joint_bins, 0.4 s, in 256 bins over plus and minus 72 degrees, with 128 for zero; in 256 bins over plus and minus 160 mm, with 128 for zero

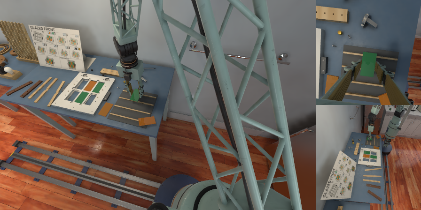R joints -44 41 111 0 28 45, 551 500 922, 0 1 -100, -3 -100 -1, 55. Torso joints 164. Base. Camera 49 226 1582, 55 14 -82, 24 -97 0

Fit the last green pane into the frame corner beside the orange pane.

121 132 112 131 138 132 71 128 128 128 128
